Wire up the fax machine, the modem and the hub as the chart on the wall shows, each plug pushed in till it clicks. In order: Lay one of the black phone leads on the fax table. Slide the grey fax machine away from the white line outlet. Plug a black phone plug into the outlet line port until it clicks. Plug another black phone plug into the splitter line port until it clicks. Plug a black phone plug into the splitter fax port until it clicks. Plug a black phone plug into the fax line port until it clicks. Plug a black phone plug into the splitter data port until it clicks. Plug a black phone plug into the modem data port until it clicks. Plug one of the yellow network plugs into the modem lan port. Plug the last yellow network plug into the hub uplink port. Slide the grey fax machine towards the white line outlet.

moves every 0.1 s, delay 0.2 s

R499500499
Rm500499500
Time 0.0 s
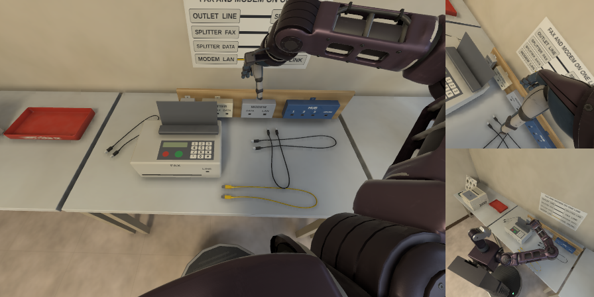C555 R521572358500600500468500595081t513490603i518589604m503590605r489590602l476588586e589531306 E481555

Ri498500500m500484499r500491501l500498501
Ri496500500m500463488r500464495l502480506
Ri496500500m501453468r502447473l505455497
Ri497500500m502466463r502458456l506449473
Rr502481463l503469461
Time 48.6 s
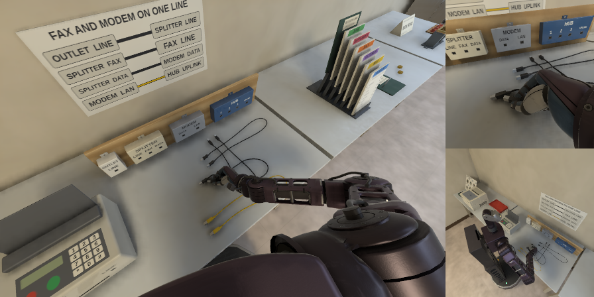C555 R493657327429570494492501600000t513529605i513547606m505536561r492533554l482533549e583596288 E481555

Rr500500498l500500498
Rm500500497r500500498l500500498
hold
Ri502491497m500500497r500500498l500500498
hold
R498495498499500501500e502495504
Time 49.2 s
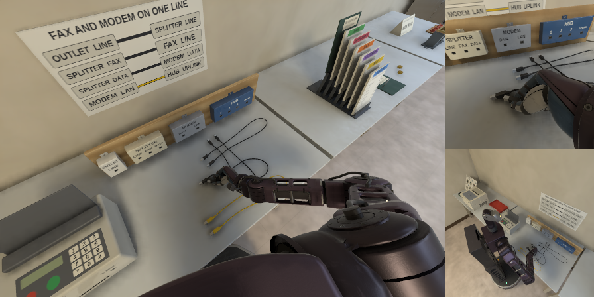C555 R493657327429570494492501600000t513529605i513547606m505537556r492533551l482533546e583596288 E481555

R496488494497502501500
R491481486494503503500
R484478476491505504500m500501499r500501499l500501499
R474478465488506505500
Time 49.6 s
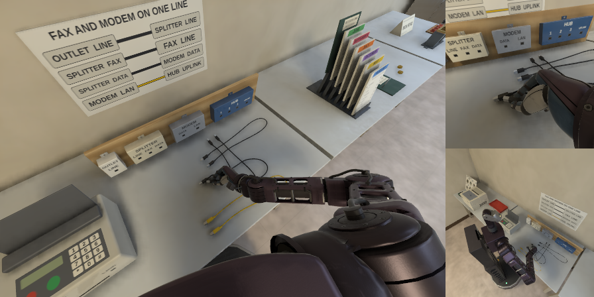C555 R492654325428569493493503600000t513529605i514547606m505537554r492533549l482533545e583595289 E481555

R467481458485508506500t501511497i501489496
R463486458483509507500t501513496i501487495r500501499l500501499e480522494
R462489461482510508500t501511497i501489496e475524492
R463491466482510508500t501509497i501491497e473524491
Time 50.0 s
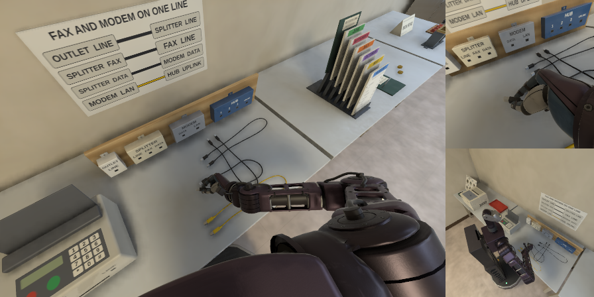C555 R482646312422562489501519598000t512529605i514547606m505538553r492534548l482534544e582597289 E481555

R465494471482510508500i502490497r499501500e472524489
R466496476483509508500e472523489
R467497480483509508500e471521489
R468498484482509508500e471518488
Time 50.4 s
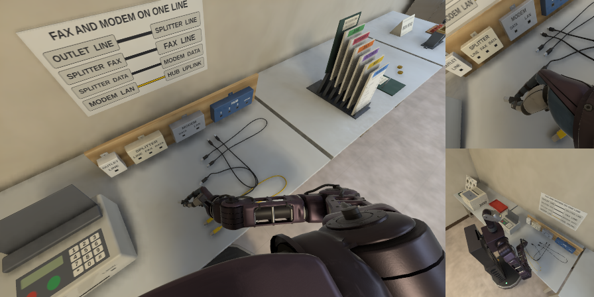C555 R469643300415551487511542590000t512529605i514547606m505538553r492535548l482535543e572606285 E481555

R468499487482510508500e471519482
R468499490482510508500e471519477
R468500492482510507500e469519473
R469500496482510507500e469516474
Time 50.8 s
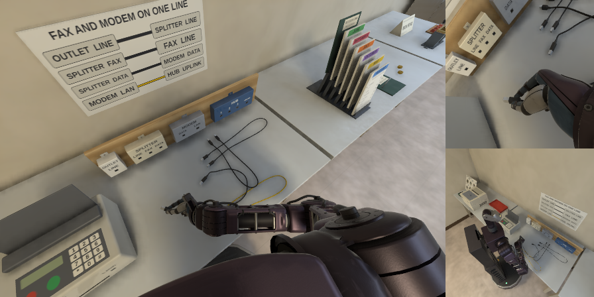C555 R457642294408538487515562577000t512529605i514547606m505538553r491535548l482535543e561614281 E481555

R469501499483510507500e468514473
R469501503483510508500e467511475
R468501505482510508500t502512497i501488496e466507482
R467502509482510508500t502513496i502487495r500501499e466504492
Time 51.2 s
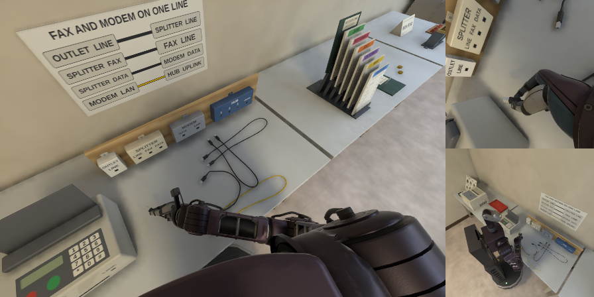C555 R445641293404526492517580558000t512529605i514547606m505538553r491535548l482535543e549620271 E481555

R466502513482510508500t502515495i502485494e465501499
R464503519483510507500t503517494i503482493e464499504
R463503523483510507500t503519493i503481492e462496508
R461504531483510507500t503520492i504480491m500500499e460492516
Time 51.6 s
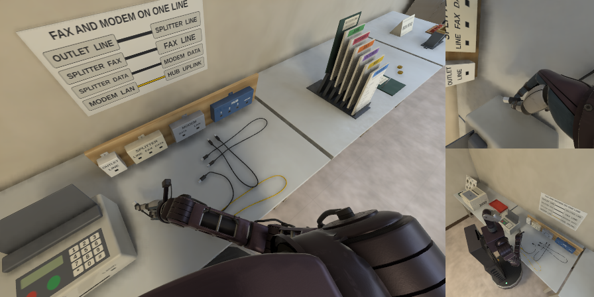C555 R433642297401515500514593535000t512530605i513547606m505538553r491536547l482535543e537622267 E481555

R461505536483510507500e462486530
R465506537486508506500e469481539
R473506534489506505500e477479541
R480505528492504503500e482481534
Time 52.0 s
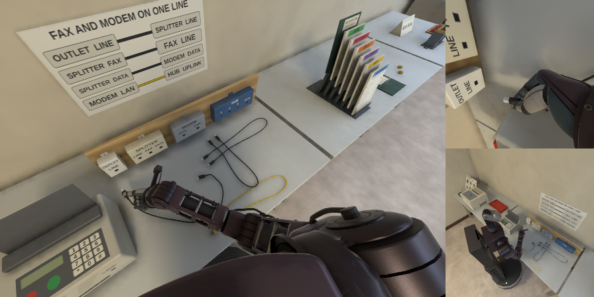C555 R418643309401506510508599513000t511530605i513546606m505538553r491536547l482535543e522619273 E481555

R486505521494503502500e487483527
R491504514496502501500e491487519
R495503509498502501500e495491512
R497501504t503518494i503483493l500501500e498494508
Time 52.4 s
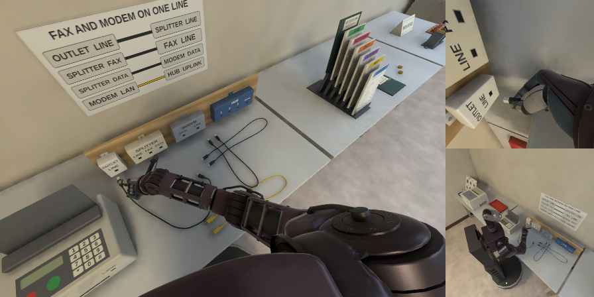C555 R411645319401503515503600502000t511530605i513546606m505538552r491536547l482535543e514612285 E481555

R498500501t502512496i502488495e499496507
Rt502510497i501490496
R500501500m500500501
hold
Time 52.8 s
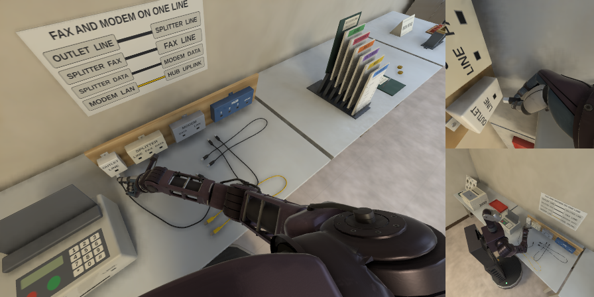C555 R410646321401502516503600501000t511529605i514547606m505538552r491536547l481535543e513610289 E481555

R500500500
hold
hold
hold
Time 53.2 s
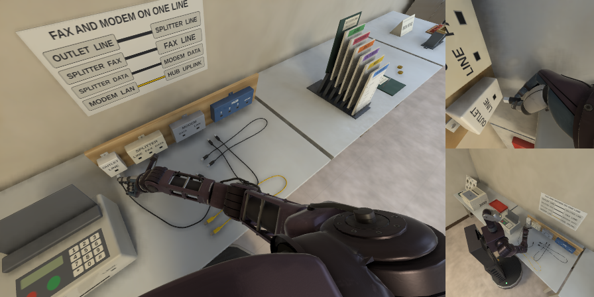C555 R410646321401503516503600501000t511529605i513547606m506538553r491536547l481536543e513609290 E481555

R499499502497500499500
R497498504495499498500e496491511
R496497506494499498500e494487516
R496498507494499498500e493486516
R496498507493499498500e492487514
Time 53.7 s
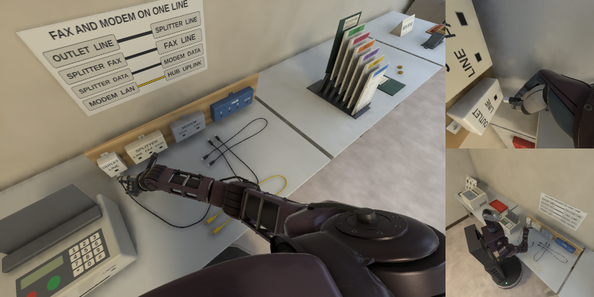C555 R409646322401504516504600497000t511529605i513547606m506538553r491536547l481536543e512608291 E481555

R496498506493499498500e492487513
R496498505496499498500e493489510
R496499505e494491508
R497499503e495493506
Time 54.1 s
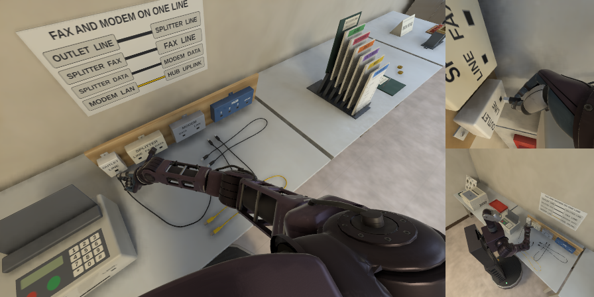C555 R408645325401508514506599489000t511529605i513547606m506538553r491536547l481536543e510603297 E481555

R497500503e496493505
Re497494505
R498500502
Rt502512496i502487495
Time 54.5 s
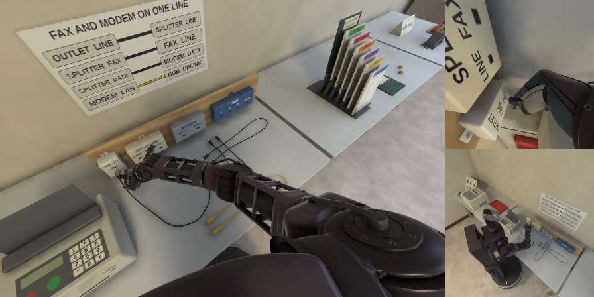C555 R407645326401509514507599488000t511530605i513547606m506538553r491536547l481536543e508600299 E481555

Rt503514496i503485495
Rt504516495i503484494
Rt504517494i503482493m500500499
Rt504518493i502479491
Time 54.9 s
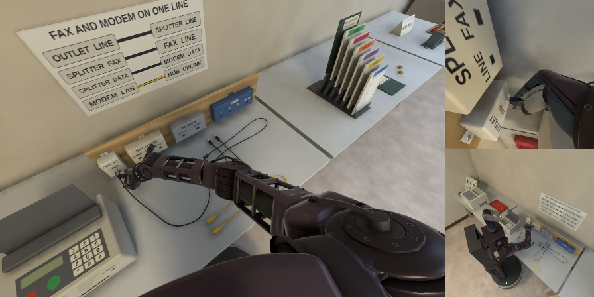C555 R406645327401509514507599488000t510530604i513547606m506538553r491536547l481536543e507599300 E481555

Rt504519492
hold
Rt504519493
hold
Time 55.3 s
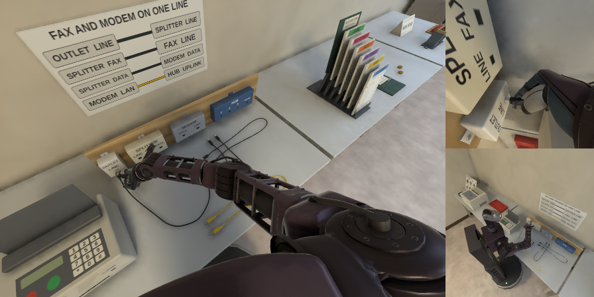C555 R406645327401509514507599488000t510531604i514548606m506538552r491536547l481536543e507599300 E481555

hold
hold
R498499502499500500500e497495503
R496498503499500499500e495492505
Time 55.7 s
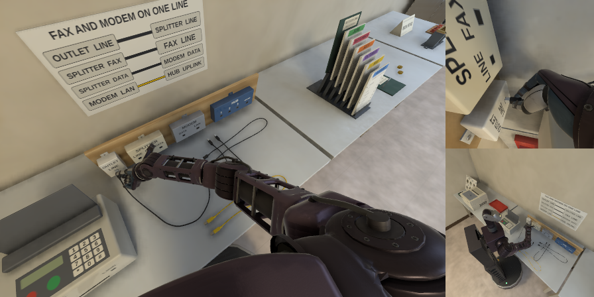C555 R406645327401509514507599488000t510531604i514548606m506538552r491536547l481536543e507599300 E481555

R496498504498500499500e493490506
R495498505e493491504
R496498505499500499500
R496498503i504477490
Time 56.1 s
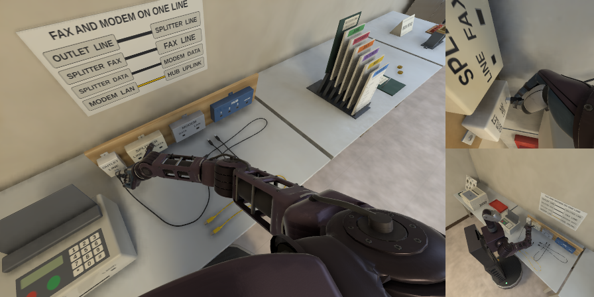C555 R406645327401510513508599486000t509532604i514548607m506538552r491536547l481536543e506597302 E481555

hold
hold
hold
R499498498
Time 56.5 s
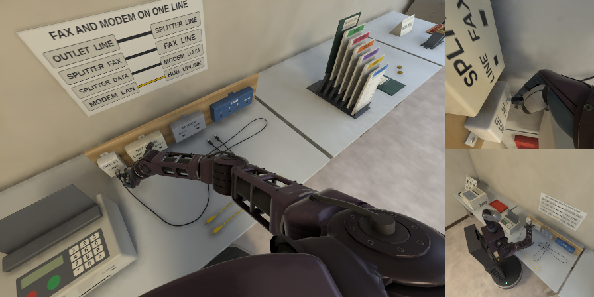C555 R406645328401511513509598485000t508533604i513548607m506538552r491536547l481536543e505596303 E481555

R503498493
R505499488e513512496
R508500487t504516494i504480492e514517491
R507500489t504511497i502485495e511514491
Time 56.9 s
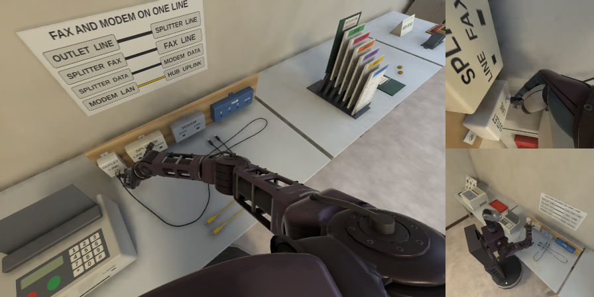C555 R407645327402511513509598485000t509532604i513548607m506538552r491536547l481536543e507596302 E481555

R505500494t504509498i502487496
Rm500500501
Rt504511497i502487496
hold
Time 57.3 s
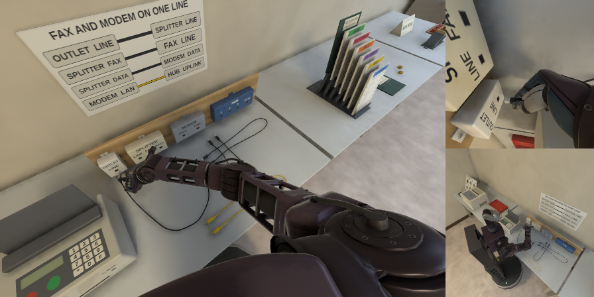C555 R409645323402511513509598485000t509530605i513547606m506538552r491536547l481536543e511601300 E481555

hold
hold
hold
hold
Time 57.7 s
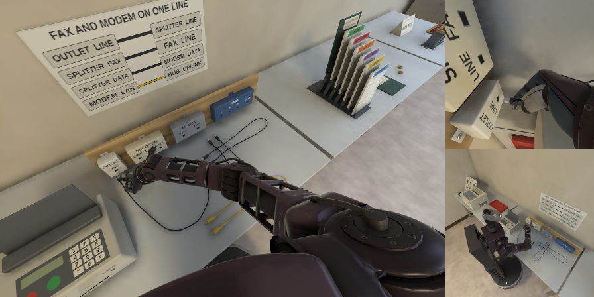C555 R409645323401511513509598485000t509530605i513546606m506538553r491536547l481536543e511601300 E481555

R500499499
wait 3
R498501501498500503500
R497502503497500506500
R496503504496499509500e497498501
R496502506496500509500e497496502
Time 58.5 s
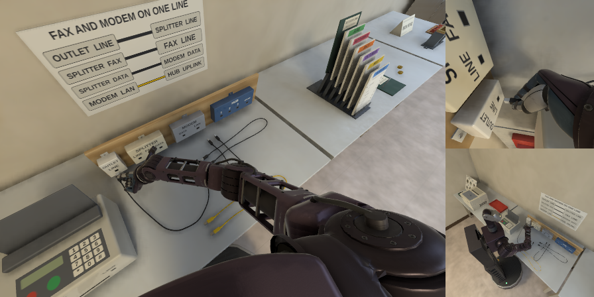C555 R408645324401509513507598484000t509529605i513546606m506538553r491536547l481536543e511601300 E481555

R497501506e495495503
R497500505e495495503
R497500503e495495503
R497500503e495495503
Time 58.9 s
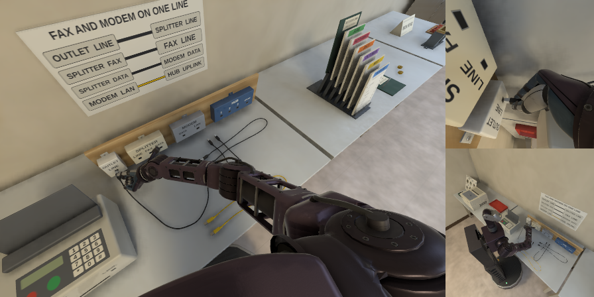C555 R407645326401501513498598479000t509529605i513546606m506538553r491536547l481536543e509600300 E481555

R498500502e496495503
R498499502e496495503
Rt505515496i503485495e497496502
Rt505517495i503484494
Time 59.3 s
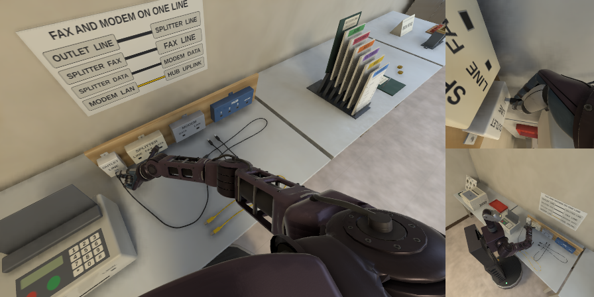C555 R406645327401501513498598480000t509529605i513546606m506538553r491536547l481536543e508598301 E481555

Rt505519494i503482493
Rt505520493i501480492m500500499
Rt505521492i502478490
Rt506522491i504477490
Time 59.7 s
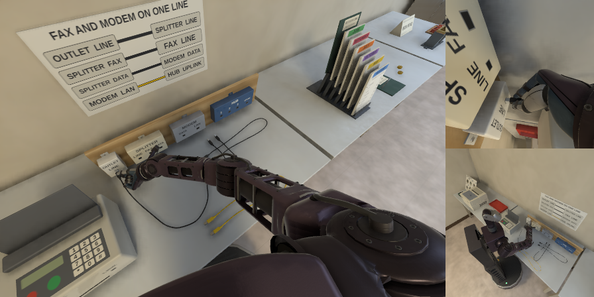C555 R406645327401501513498598479000t509530605i513546606m506538553r491536547l481536543e507598302 E481555

hold
hold
hold
hold
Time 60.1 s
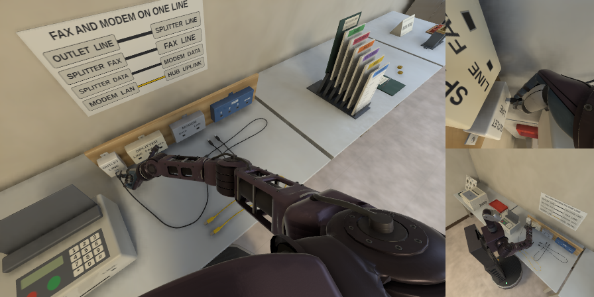C555 R406645327401501513498598479000t508531605i514546606m506538552r491536547l481536543e507598302 E481555

R498499501499500500500
R496498503
R496498504498500499500e492493503
R495497505e492491505
R496497504499500499500e494493504
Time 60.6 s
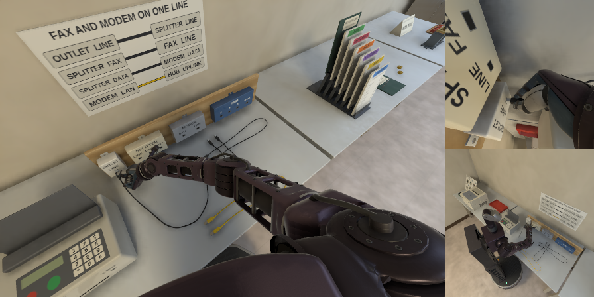C555 R406645327401501512498598478000t508531605i515546606m506538552r491536547l481536543e507597302 E481555

hold
hold
R496498502
hold
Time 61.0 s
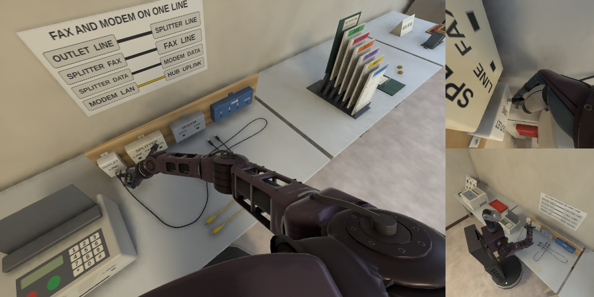C555 R406645328401503512500597477000t506533604i514547607m506538552r491536547l481536543e505595303 E481555

hold
R499498498
R503498494
R506498490
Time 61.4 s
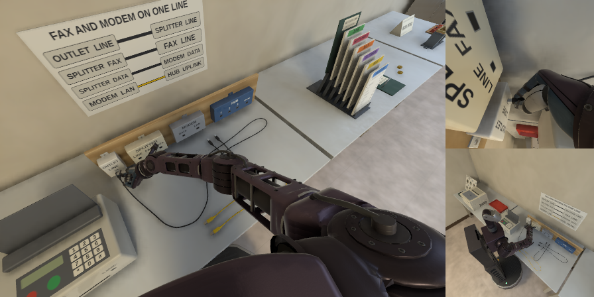C555 R406645328401503512500597476000t506533604i514547607m506538552r491536547l481536543e505595303 E481555

R507499488
R507499489t507515496i502482493
R504500492t508510498i501487496
hold
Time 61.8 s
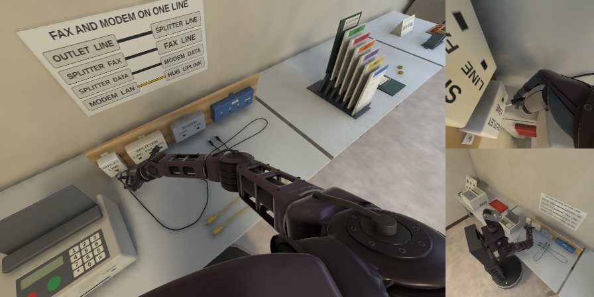C555 R408645325401503512500597477000t504533603i515546606m506538552r491536547l481536543e510596305 E481555

Rm500500501
Rl501499500
R500499499
hold
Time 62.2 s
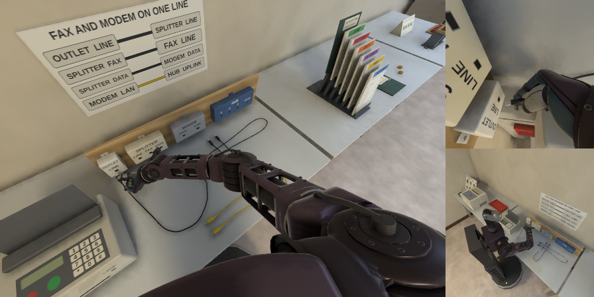C555 R409645324401503512500597477000t505531604i515545606m506538553r491536547l481536543e511596305 E481555

hold
hold
Rt504506499i500494498
Rt499500500i500499500
Rt500498500i500502500
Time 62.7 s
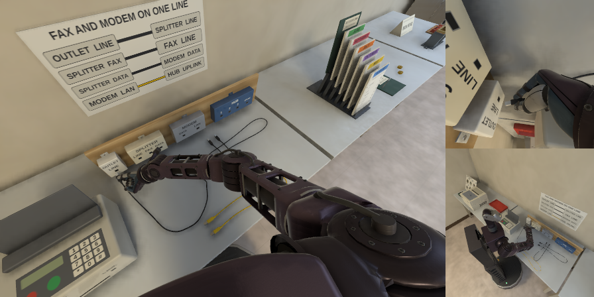C555 R409645324401503512500597477000t505531605i515545606m506538553r491536547l482535543e511596305 E481555

Rt501497500i500503500
hold
hold
hold
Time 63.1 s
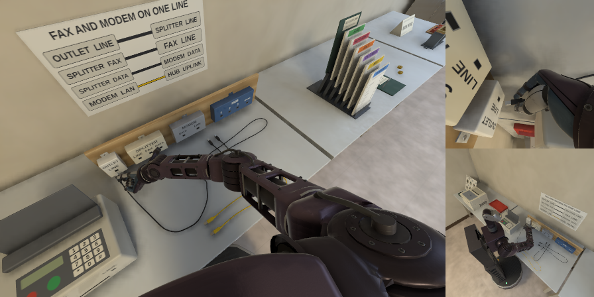C555 R409645324401503512500597477000t504529605i515547606m506538553r491536547l482535543e511596305 E481555

hold
Rt508509500i499493499m500499509r500497509l500498507
hold
hold
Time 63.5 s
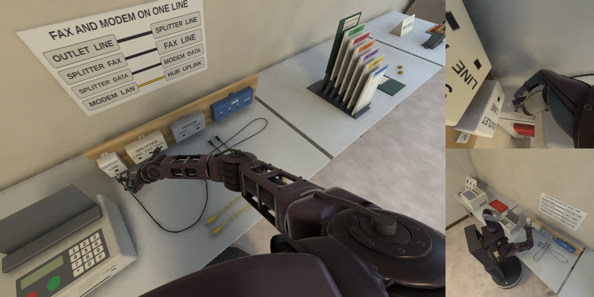C555 R409645324401503512500597477003t505527605i515549606m506538553r491536547l482535543e511596305 E481555

Rt502507498i501493498r500500501
Rt501509497i501490497m500500498r500501498l501501499
Rt502511496i502489496r500500497l501500498
Rt502511496i502489496m500500497l501500498
Rt502507498i501493498m500500497r500500498l501500498
